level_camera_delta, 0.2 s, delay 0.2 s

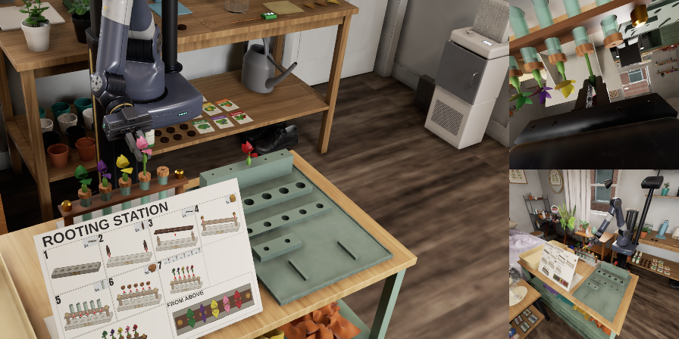R -198 834 1213, 50 38 -78, 84 0 54, 11. Base. Camera 1019, 5 58 82, 100 -8 0

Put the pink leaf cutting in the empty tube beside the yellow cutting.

R500535500500500500489 B500500500
